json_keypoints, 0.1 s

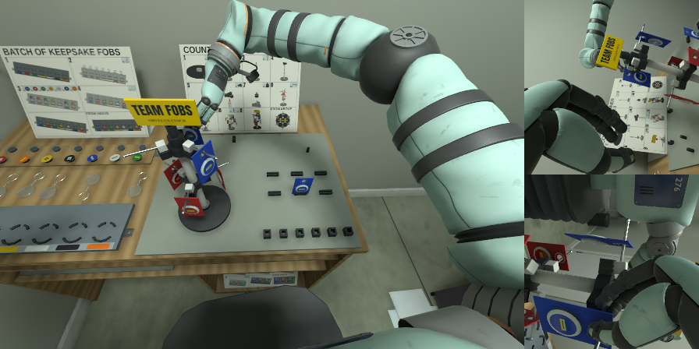R 481 62 280, 0 70 -71, -99 9 8, 14, tips 13 26 105, 20 52 105, 5 52 106. L 332 365 311, 56 -20 -80, -30 85 -43, 14, tips 12 -26 105, 20 -53 106, 6 -53 105. Base. Head -10 48. Camera 110 -12 551, 60 -12 -79, -18 -98 2
{"right": {"points": [480.3, -22.4, 365.7, 497.3, 60.5, 279.0, 463.8, 63.4, 281.8], "thumb": [12.6, 26.0, 104.7], "index": [20.4, 52.1, 105.4], "middle": [5.0, 52.3, 105.7]}, "left": {"points": [264.7, 389.8, 407.4, 326.7, 380.1, 303.7, 337.2, 350.7, 318.4], "thumb": [12.1, -25.6, 104.7], "index": [19.7, -52.7, 105.5], "middle": [5.6, -52.7, 105.4]}, "base": [0.0, 0.0, 0.000], "head": [-0.181, 0.837]}

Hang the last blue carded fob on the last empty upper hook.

{"right": {"points": [480.3, -23.7, 367.0, 497.2, 59.3, 280.3, 463.8, 62.2, 283.1], "thumb": [12.6, 25.4, 104.7], "index": [20.4, 52.3, 105.4], "middle": [5.5, 52.6, 105.6]}, "left": {"points": [264.7, 389.7, 407.5, 326.7, 380.0, 303.8, 337.2, 350.6, 318.5], "thumb": [12.1, -25.2, 105.0], "index": [19.7, -52.8, 105.6], "middle": [5.6, -52.9, 105.5]}}
